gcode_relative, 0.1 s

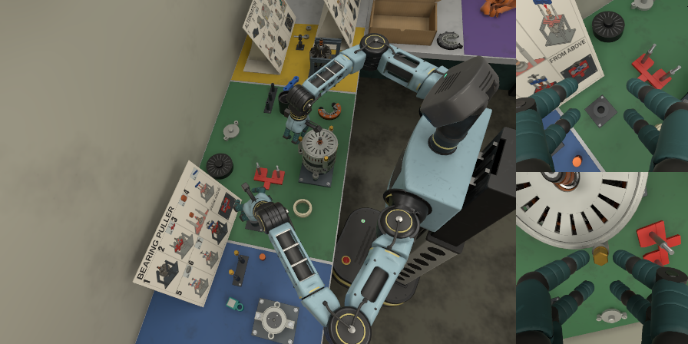R 488 -27 177, 9 0 -100, 10 99 0, 22, tips 19 -20 131, 19 19 131, -19 16 130, -19 -16 131. L 494 299 236, 61 -28 -74, -42 -91 0, 47, tips 19 32 131, 19 -32 131, -19 -32 131, -19 32 131. Base. Camera 168 585 1198, 32 -36 -88, -87 -48 -12

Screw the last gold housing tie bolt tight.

T1 G91 G1 X0.0 Y0.0 Z0.0 A0.0 B0.0 C0.0 S20.7
T1 M100 (middle) 0.0 1.0 1.0
